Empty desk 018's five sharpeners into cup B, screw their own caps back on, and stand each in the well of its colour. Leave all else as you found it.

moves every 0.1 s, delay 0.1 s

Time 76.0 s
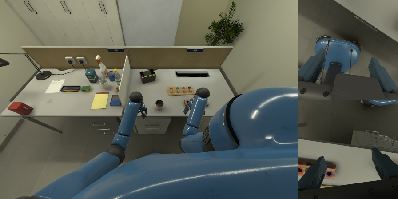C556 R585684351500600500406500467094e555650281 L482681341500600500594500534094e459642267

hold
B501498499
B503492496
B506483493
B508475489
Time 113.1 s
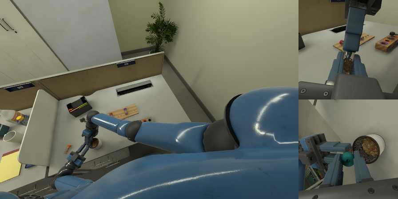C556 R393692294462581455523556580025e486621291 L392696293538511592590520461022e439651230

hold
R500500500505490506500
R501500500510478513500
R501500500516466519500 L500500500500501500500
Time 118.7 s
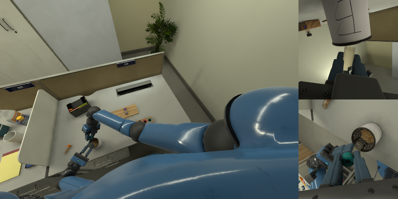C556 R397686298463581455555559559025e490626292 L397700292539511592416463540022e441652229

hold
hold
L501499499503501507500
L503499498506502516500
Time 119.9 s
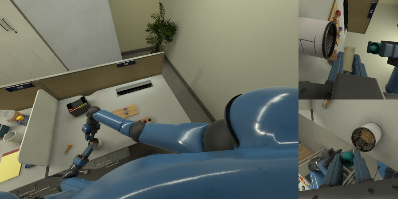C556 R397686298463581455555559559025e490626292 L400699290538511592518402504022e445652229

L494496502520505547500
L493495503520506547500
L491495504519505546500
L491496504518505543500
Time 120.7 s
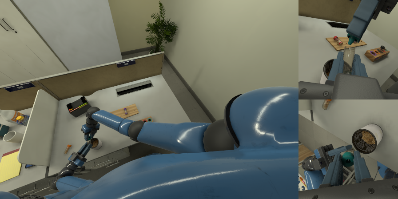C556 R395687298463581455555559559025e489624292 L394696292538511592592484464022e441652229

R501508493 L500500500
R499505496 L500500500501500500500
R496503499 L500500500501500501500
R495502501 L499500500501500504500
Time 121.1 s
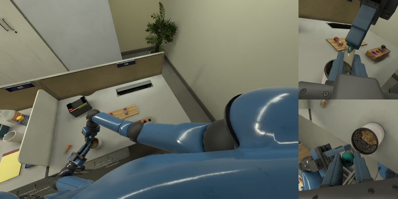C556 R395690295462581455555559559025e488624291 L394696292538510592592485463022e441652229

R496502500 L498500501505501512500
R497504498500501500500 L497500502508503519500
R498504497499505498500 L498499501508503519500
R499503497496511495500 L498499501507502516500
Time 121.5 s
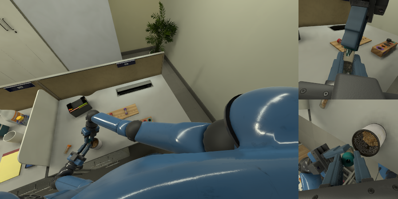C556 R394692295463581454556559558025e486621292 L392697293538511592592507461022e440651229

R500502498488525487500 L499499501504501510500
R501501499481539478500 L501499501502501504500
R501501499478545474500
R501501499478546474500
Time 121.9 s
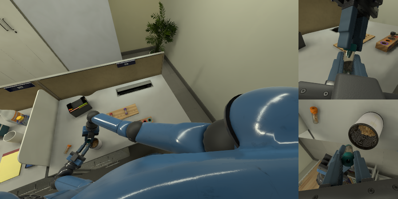C556 R393692295461581456586549514025e486622291 L392697293537511592590519461022e439651230

R501500498477546474500
R500500498477546474500
R500500498477546474500
R500500499477546474500
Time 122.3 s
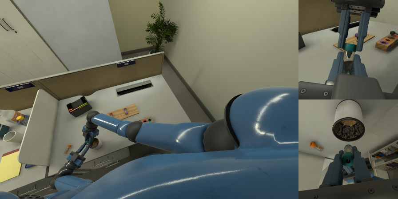C556 R393692295462581456581505441025e486622291 L392697293538512592590520461022e439651230

R500500499477546475500
R500500499477547475500
R500500499477547475500
R500500499478547475500
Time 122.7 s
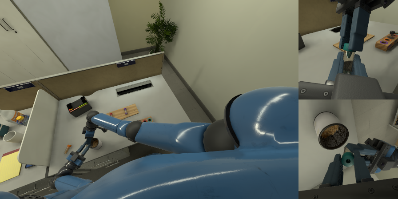C556 R394692294463581455517458411025e486621291 L392697293538511592589521460022e439651230

R499500499478547474500
R499501500478547475500
R499501500479547475500
R500501500479547474500
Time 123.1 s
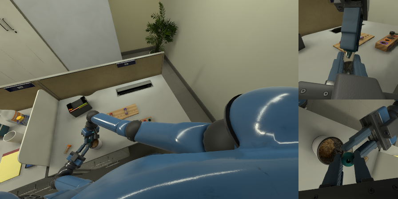C556 R394692294463581454440441445025e485621291 L392696293538511592589521460022e439651230

R500501500479547474500
R500501500479547474500
R500501500480547474500
R500501500480546474500
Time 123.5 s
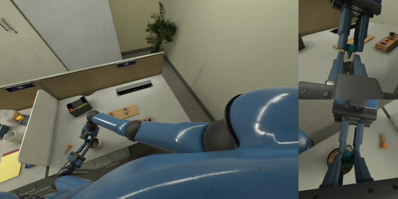C556 R393692294462580454407468520025e485621292 L392696293538510592590520460022e438651230

R500501499480546474500
R500501499479547473500
R500501500479547473500
R500500500480544475500
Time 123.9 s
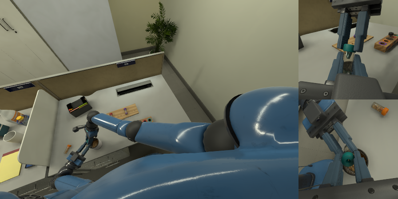C556 R393692294462581454441517579025e486621291 L392697293539511591589519459022e438651230

R500500500487529484500
R500501501495512493500
R500501501
hold
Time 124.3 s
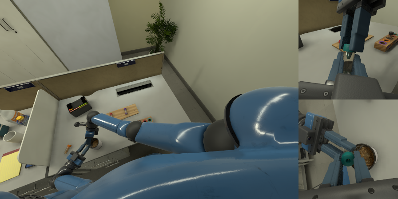C556 R393692294462581455474538589026e486622291 L392697293539512591589518459022e438651230

hold
hold
hold
hold
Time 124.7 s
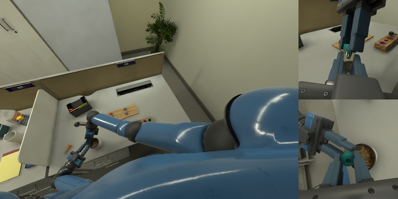C556 R393692294462581455474538589026e486622291 L392697293539512591589518459022e438651230

hold
L500498499502499501521
hold
hold
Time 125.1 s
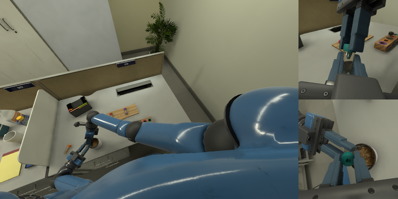C556 R393692294462581455474538589026e486622291 L392697293540511591589518459022e438651230

hold
hold
L500500500
R501499501 L500500499
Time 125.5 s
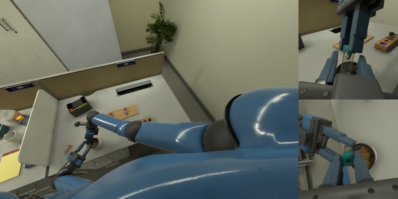C556 R393693294462581455476538589026e486621291 L392696293539511592589520460043e439651230

R504497507 L497497494
R508496514 L494493490498498500500
R519494523501504497500 L491488506491492499500
R532492529502509494500 L489485528483486497500
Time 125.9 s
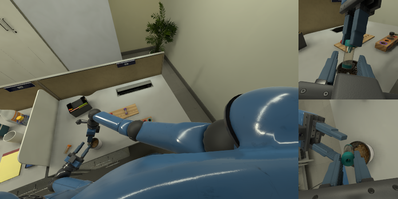C556 R396691299463581456477538589026e488622292 L390694291536514592591518462043e440651229

R543491532503512492500 L494490545480483496500
R551491531504513491500 L500499554480482496500
R555493528504512491500 L508506556481482496500
R555494526503512492500 L514510554481482497500
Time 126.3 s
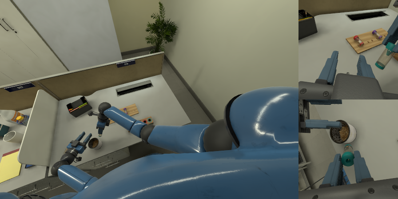C556 R416688313465588467498535594026e502635291 L388692312514540591598504483043e450652227

R552495524503511492500 L520512548482484497500
R551497522503510492500 L524512543484485497500
R550498521503510492500 L528513539484485497500
R550498520503510492500 L531515536484485497500
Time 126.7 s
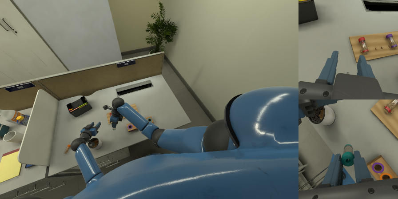C556 R440686323471593477518529594026e517643289 L397698332496563578600498507043e451652225

R552499520503510493500 L533518534484485497500
R555501522503510492500 L533522532483485497500
R557502522503511491500 L527522528484485497500
R558504522504512491500 L516519520487488497500
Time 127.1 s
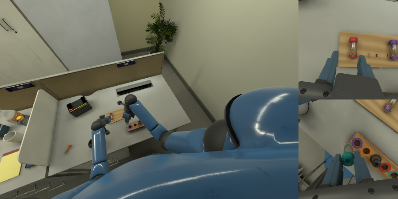C556 R463685333478597485536522591026e528647285 L412706348483580557595499530043e445651235

R558508522504512491500 L506514510491492498500
R558512521504512491500 L501506503
R555518519504512491500
R549528516504513491500
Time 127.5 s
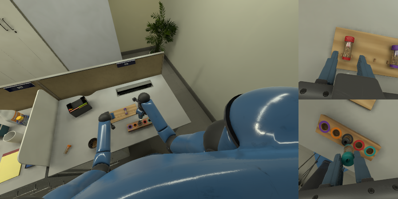C556 R489689342489599494555511583026e537650281 L414711351480586546592500540043e443650247

R537532512504511492500
R521529508503508493500
R508520504502505496500
R502509501501502498500
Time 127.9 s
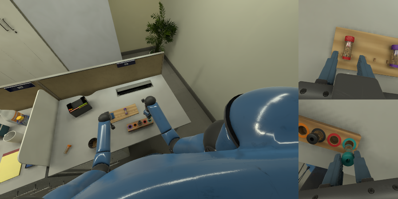C556 R503702347499600499568501574026e541651277 L414711352480586546592500539043e443650247

hold
hold
hold
R500500500
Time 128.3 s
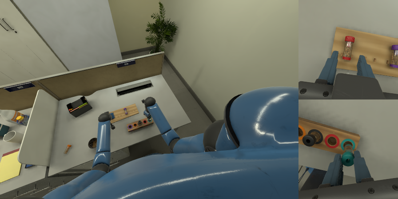C556 R503703347500600500568500573026e542651277 L414711352480586546592500539043e443650247

hold
hold
hold
hold
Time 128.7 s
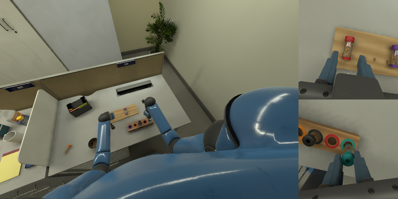C556 R503703347500600500568500573026e542651277 L414711352480586546592500539043e443650247

hold
R500500500 L500501501
R499503500 L499506503
R499507500 L497512506
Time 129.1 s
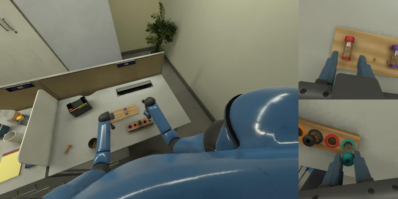C556 R503703347500600500568500573026e541651277 L414712352480586546592500539043e443650247

R500509501 L496517509
R500510500 L496519510
R500511500 L496517509
R500513500 L497514507
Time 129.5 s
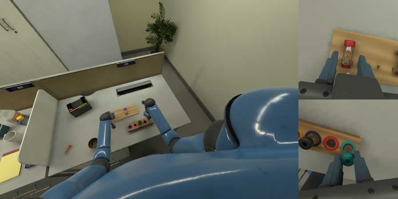C556 R503708347500600500568500573026e542651277 L413719356480586546592500539043e442648252

R500513500 L498510506
R500511499 L498508504500500500492
R500506499 L499505502
hold
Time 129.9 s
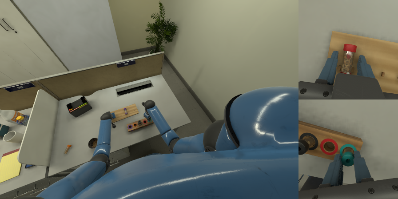C556 R503713347500600500568500573026e541651277 L411724358480586546592500539043e440647257

R500501500500500501500 L501499500500500500492
hold
L500500500500500500492
hold
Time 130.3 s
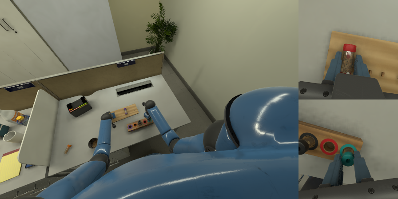C556 R503713347499600500568500573026e541651277 L412724358480586546592500539023e440647258

L500500500500500500492
hold
L500500500500500500492
hold
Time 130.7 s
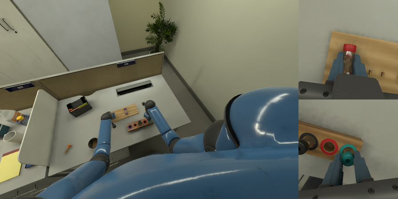C556 R503713347500600500568500573026e542651277 L412724358480586546592500539022e440647258

hold
hold
hold
hold
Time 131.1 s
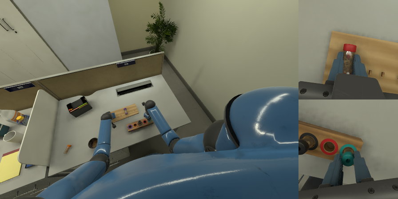C556 R503713347499600500568501573026e542651277 L412724358480586546592500539022e440647258

R500501500500500500510 L500492500
L499483499502501500500
L496472490509507501500
L492464479515514503500
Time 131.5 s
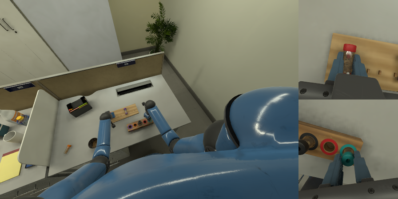C556 R503713347499600500568501573033e542651277 L411719358481585549593499537022e441647255

L489462469518517504500
R500497499 L487464462519517504500
R500492499 L487470459519516503500
R500488500 L487477459518514503500
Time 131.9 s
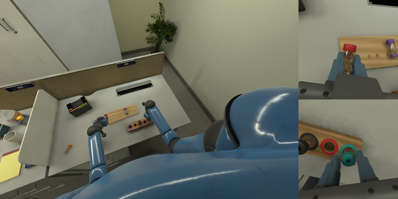C556 R503712347499600500568501573036e542651277 L407703343493568573599497512022e445652232

R492485497498498502500 L486483459517514504500
R476483490495494507500 L486488458517514504500
R464482485493491510500 L486491456517514503500
R453482479492490511500 L485496452518516503500
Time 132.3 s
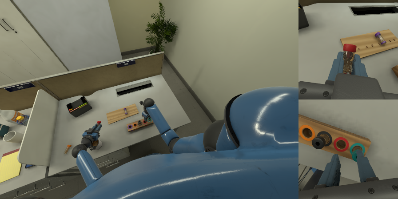C556 R496705344493600495563509577036e541651278 L401696324508547588600502490022e454651221

R444482475491490511500 L484500448519517504500
R440483474492491511500 L484503448520517504500
R440484474492492510500 L486504452518516503500
R440485474493492509500 L490502464514513502500
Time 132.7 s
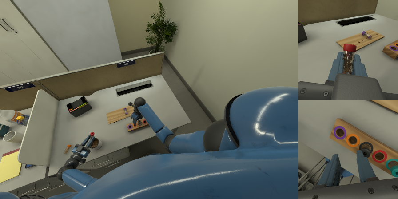C556 R471698333478596481548528583036e535649282 L394696302529521594594514468022e450652227

R440485474494493509500 L494501477509509502500
R441485473494494508500 L497500489504504501500
R442486474494494508500
R442487474495494507500
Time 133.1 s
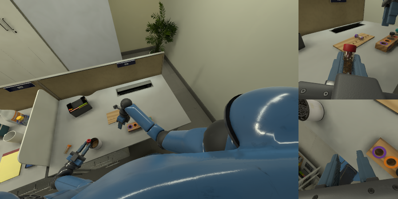C556 R445691321470590469535541584036e524646287 L392696293538511592590520461022e439651230

R441488474495495507500
R440488474496495506500
R441489474496496505500
R442491474497497505500
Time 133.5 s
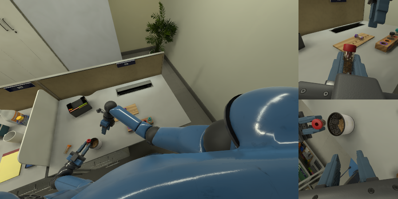C556 R418686309465585460524549584036e509639290 L392696293538511592590520461022e439651230

R448494476498497505500
R462497482498498504500
R477500488
R489501495500500501500
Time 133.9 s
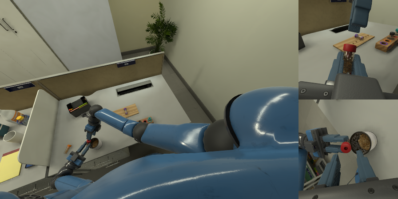C556 R399684300462581455517554583036e494628292 L392696293538511592590520461022e439651230

hold
hold
hold
hold
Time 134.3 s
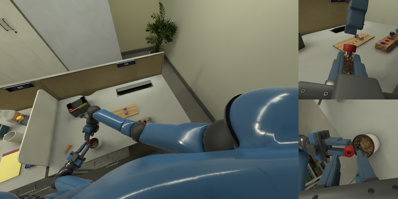C556 R397684299462581455517554583036e491626292 L392696293538511592590520461022e439651230

hold
hold
hold
hold
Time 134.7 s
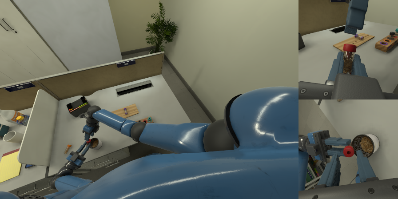C556 R397684299462581455517554583036e491626292 L392696293538511592590520461022e439651230

hold
R498506497499502499500
R496512494497503498500
R494514492497503497500
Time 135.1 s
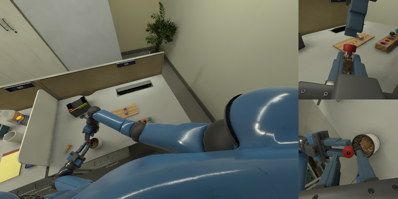C556 R396686298462581455519555582036e491626291 L392696293538511592590520461022e439651230

R493514492499503498500
R494512493500502499500
R496509495500501500492
R498504497
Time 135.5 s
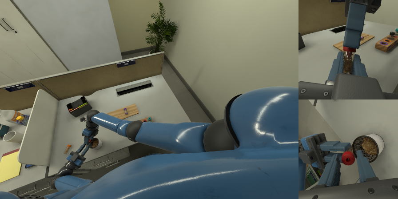C556 R394692295463581455523556580036e487622291 L392696293538511592590520461022e439651230

R500501499500500500500
hold
hold
R500500500500500500492
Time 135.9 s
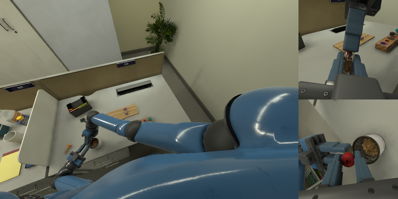C556 R393693294462581455523556580028e485621291 L392696293538511592590520461022e439651230

hold
hold
hold
R501499500500500500492
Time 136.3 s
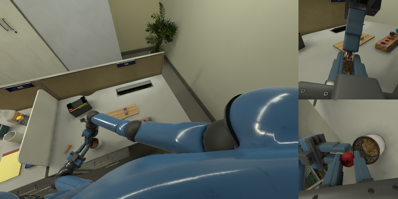C556 R393693294462581455523556580026e485621291 L392696293538511592590520461022e439651230

hold
R500500500
hold
hold
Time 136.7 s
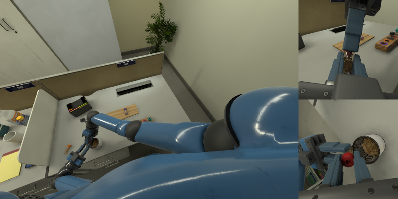C556 R393693294462581455523556580025e486621291 L392696293538511592590520461022e439651230

hold
hold
hold
hold
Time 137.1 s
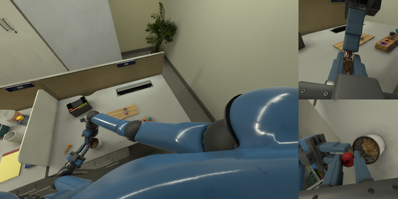C556 R393693294462581455523556580025e485621291 L392696293538511592590520461022e439651230

R501500500505490506500
R501500500510478512500
R501500500516465519500
R501500500520456524500
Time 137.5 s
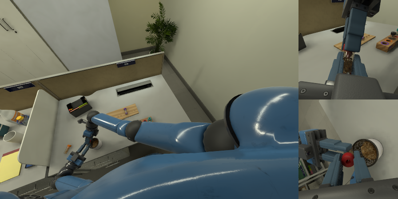C556 R393693294462581454498549587025e486621291 L392696293537511592590521462022e440651230

R501500500522454526500
R500500500522454526500
R500500500522454526500
R500500500522453526500
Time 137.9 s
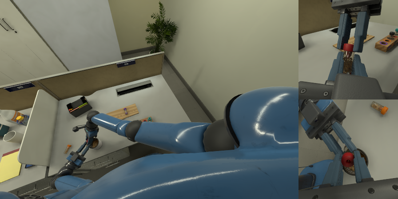C556 R393693294462581454428505569025e486621291 L392696293538511592590520460022e439651230

R501500500522454526500
R501500500522454526500
R501500500522454526500
R500500500522454526500
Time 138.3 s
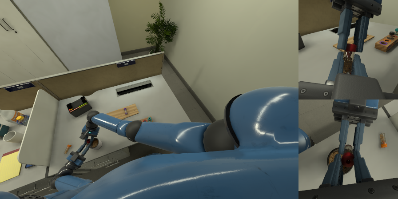C556 R394693294462581454412454490025e486621291 L392696293538511592589520460022e439651230

R500500500522454526500
R500500500522454526500
R500500500522454526500
R500500501522454527500
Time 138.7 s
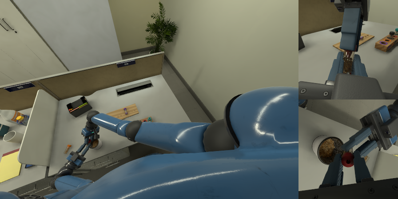C556 R394693295463581455457442431025e486621291 L392696293538511592589520460022e439651230

R500499501522454527500
R500499500522454526500
R500499500522454526500
R500500500522454527500
